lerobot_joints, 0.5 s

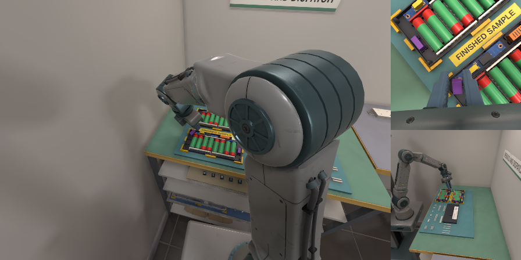R joints -50 15 -9 107 -27 56 96, 469 251 57, 34 -25 -91, -64 -77 -3, 19. Torso joints 303. Base. Camera 3 165 516, 69 13 -72, 18 -98 0
{"j1.pos": -50.3, "j2.pos": 15.0, "j3.pos": -9.1, "j4.pos": 106.7, "j5.pos": -26.7, "j6.pos": 56.0, "j7.pos": 96.1, "grip.pos": 17, "t1.pos": 302.8, "forward.pos": 0.0, "left.pos": 0.0, "turn_left.pos": 0.0}

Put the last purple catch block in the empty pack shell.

{"j1.pos": -49.8, "j2.pos": 16.0, "j3.pos": -8.9, "j4.pos": 107.2, "j5.pos": -25.8, "j6.pos": 54.8, "j7.pos": 95.8, "grip.pos": 17, "t1.pos": 302.8, "forward.pos": 0.0, "left.pos": 0.0, "turn_left.pos": 0.0}
